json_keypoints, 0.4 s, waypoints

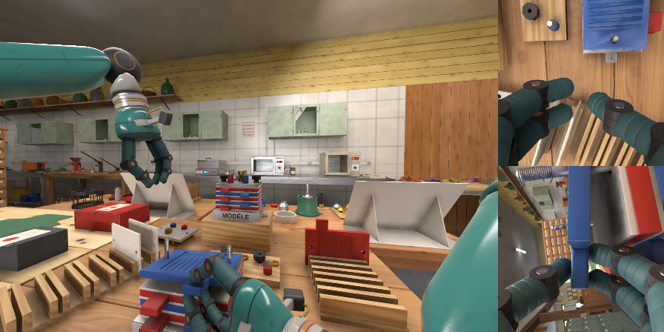R 435 79 110, 64 76 -9, -11 -2 -99, 10, tips 0 -14 145, 12 13 147, -12 12 147. L 561 217 256, 9 -22 -97, -96 25 -15, 11, tips 0 14 145, 12 -14 146, -12 -14 146. Base. Head 1 1. Camera 198 1 294, 100 1 -3, 1 -100 0
{"right": {"points": [358.0, -12.0, 120.9, 436.9, 79.5, 125.1, 433.7, 78.8, 95.5], "thumb": [0.0, -14.3, 145.0], "index": [11.5, 13.0, 146.8], "middle": [-11.5, 12.2, 146.5]}, "left": {"points": [550.2, 243.4, 372.7, 546.5, 221.3, 253.8, 576.0, 213.6, 258.3], "thumb": [0.0, 14.1, 144.8], "index": [11.5, -13.7, 145.9], "middle": [-11.5, -13.9, 146.0]}, "base": [0.0, 0.0, 0.000], "head": [0.014, 0.025]}

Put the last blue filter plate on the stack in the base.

{"right": {"points": [351.2, -21.0, 114.0, 430.7, 70.7, 124.5, 426.2, 69.7, 82.5], "thumb": [0.0, -19.4, 145.5], "index": [11.5, 20.2, 146.0], "middle": [-11.5, 19.1, 146.6]}, "left": {"points": [587.0, 280.6, 316.6, 584.5, 289.5, 195.6, 617.3, 276.1, 199.2], "thumb": [0.0, 16.7, 146.1], "index": [11.5, -15.6, 146.9], "middle": [-11.5, -16.4, 146.9]}}
